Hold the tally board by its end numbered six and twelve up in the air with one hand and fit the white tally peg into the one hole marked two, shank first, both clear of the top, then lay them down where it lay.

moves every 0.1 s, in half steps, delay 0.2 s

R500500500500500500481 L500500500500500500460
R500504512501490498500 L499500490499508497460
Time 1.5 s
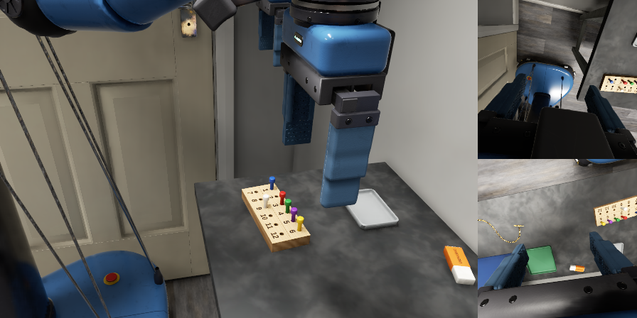C531 R516549328500600500480500598094e449516363 L515557438500600500520500402094e441510466

R503510527503474499500 L495500474497522494460
R502520543504458498500 L493502457493536489460
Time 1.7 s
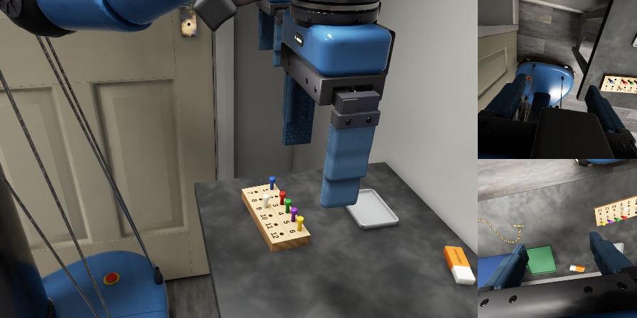C531 R517549328500600500479500598094e449516363 L515557438500600500519500402094e441510466

R504530556506444497500 L491502444492548486460
R503538558506438497500 L490502438490554485460
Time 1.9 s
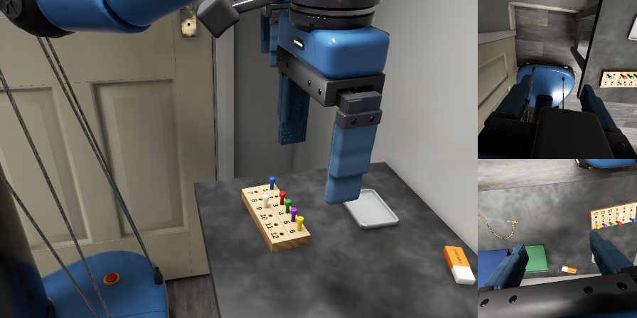C531 R517551332501600501467499594090e448517364 L515557434503600498508498400070e440510466

R504544556508438495500 L489504436490554485469
R505550551508438495500 L489506436490554485500
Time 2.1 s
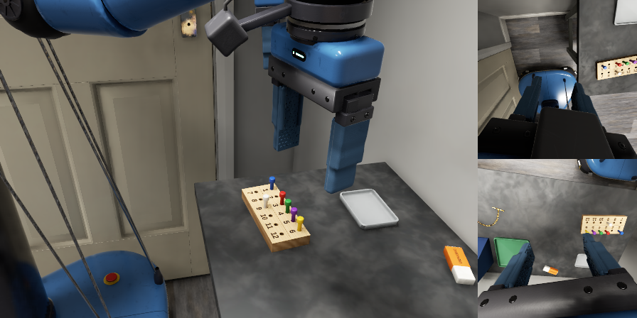C531 R517555338501600504446497584075e446517366 L514558427508599494488495401041e438511465

R503554546506436497500 L489506436490554485500
R502556540506436497500 L489508436491554483500
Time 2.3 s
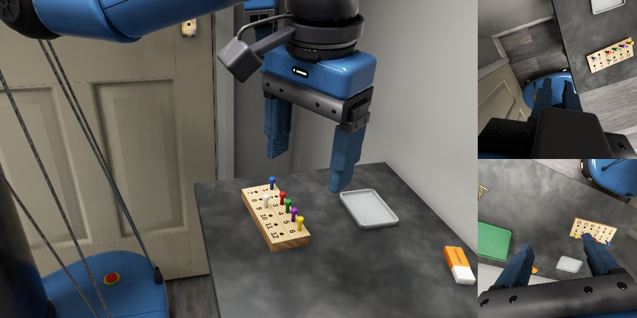C531 R518560344502600507427496568075e444518368 L512558420512599488467492406017e436512464

R501558538508438495500 L487508435490554482500
R501560533508438495500 L487510435489554484500
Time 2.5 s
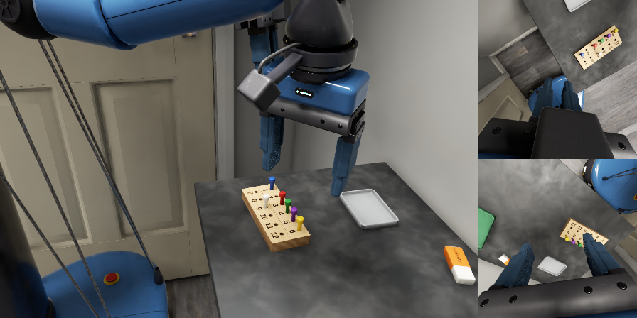C531 R518567349500600510412496548075e443519369 L511559413514597482448492415017e434512463

R500562528508438495500 L486512436490554485500
R500560523506440494500 L488512442492550486500
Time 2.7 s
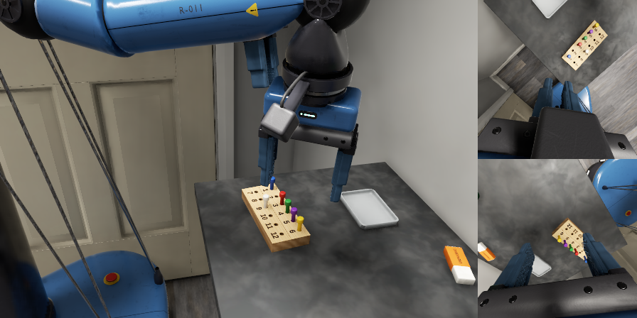C531 R518573353499599512403496525075e442519370 L510560405516595475431493428017e433513462

R501556519505446496500 L488514446492546486500
R501546514504456498500 L490512457493538489500
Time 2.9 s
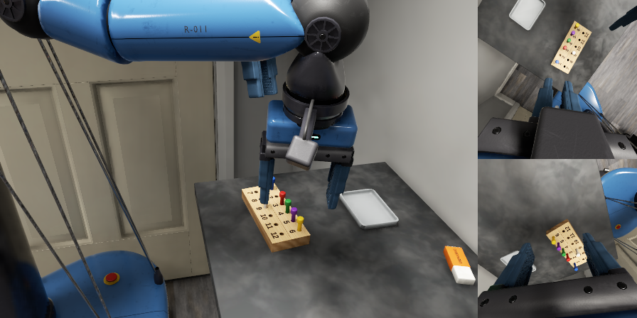C531 R518581356498599515400497501075e443519370 L508562398516594468417495444017e433513461

R500534512504466498500 L495510469493528491500
R499518506502480497500 L497506482496516495500
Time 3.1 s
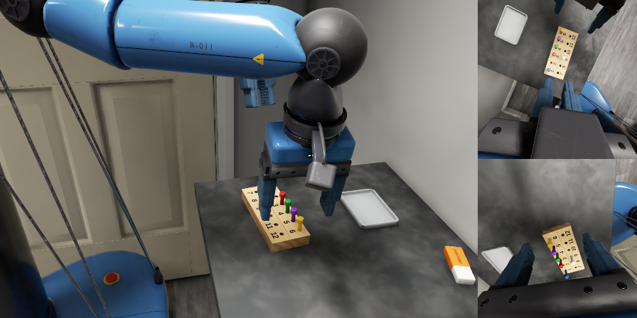C531 R518587358495599516402498482075e444518370 L507564393514592463409498459017e433512460

R499506502 L497502494498506499500
R500500500500500500500
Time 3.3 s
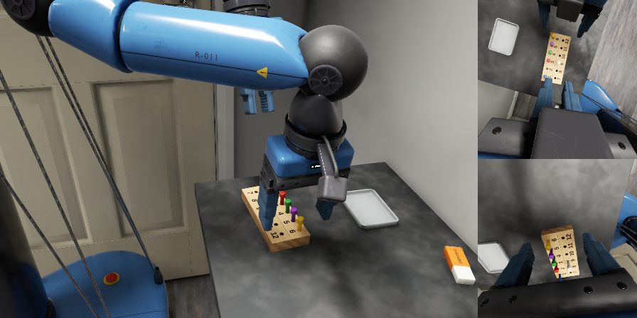C531 R518590359494598517404500471075e446518370 L507565390513591460405500468017e433512459

L499500502500500500500
hold
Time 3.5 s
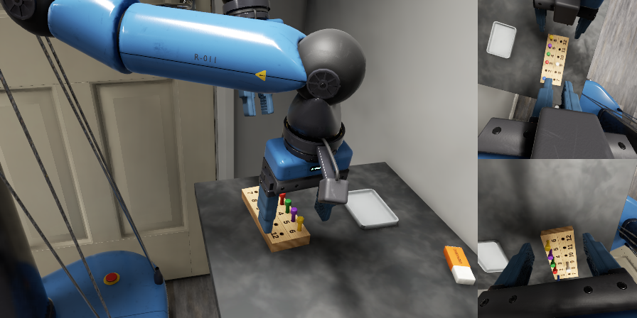C531 R518590359495598517405500469075e445518370 L507565389513591460405500469017e433512459

R497516510
R490542524
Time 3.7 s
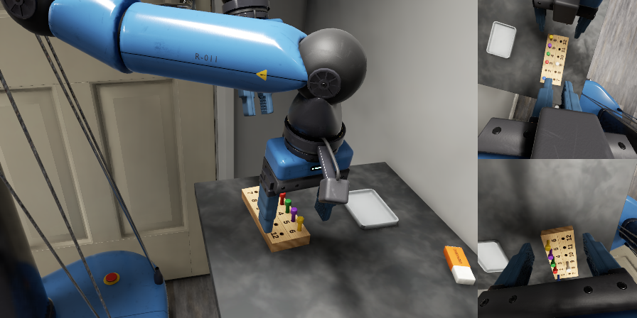C531 R518590359495598517405500469075e446518370 L506565389513591460405500469017e433512459

R489554526
R494550518
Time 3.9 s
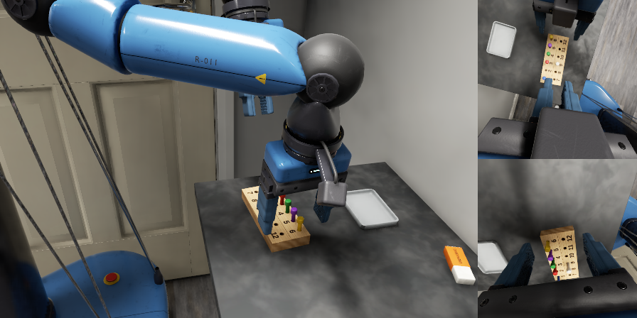C531 R518593361494598517405500469075e446518371 L507565389513591460405500469017e433512459

R498534508
hold
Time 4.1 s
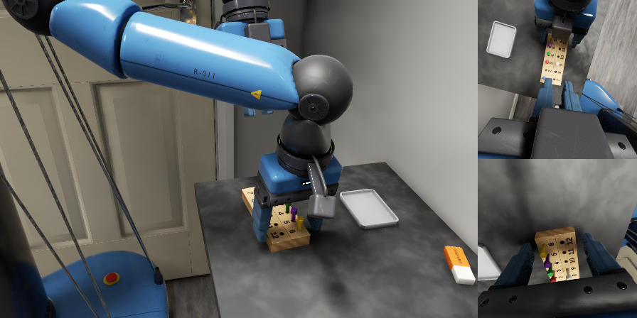C531 R517600364494598517405500469075e445518371 L507565389513591460405500469017e433512459

hold
R500500500500500500460
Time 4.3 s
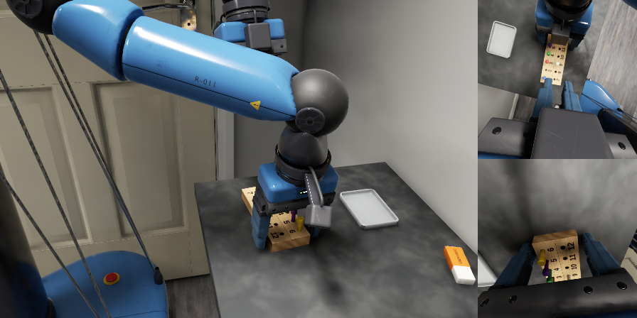C531 R517603364494598517405500470075e446518371 L507565389513591460405500469017e433512459

R499500502500500500460
R499498502500500500460
R498498499500500500460
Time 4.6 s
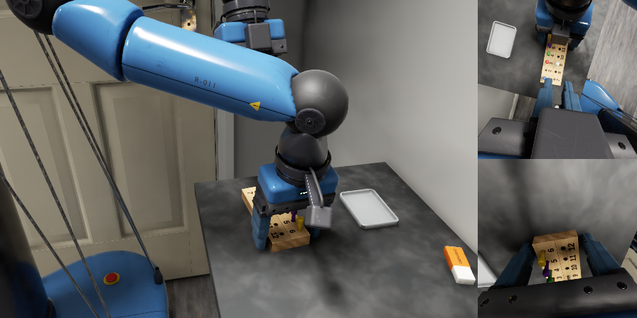C531 R517603364494598517405500470075e447518371 L507565389513591460405500469017e433512459

R498500499500500500460
R500500500500500500490
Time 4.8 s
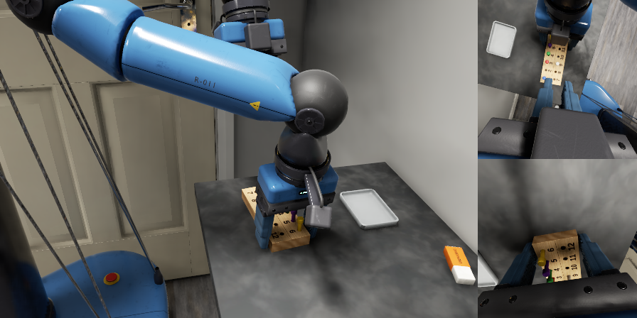C531 R517603364495598517405500470060e446518371 L507565389513591460405500469017e433512459

R500500500500500500490
R500500500500500500490
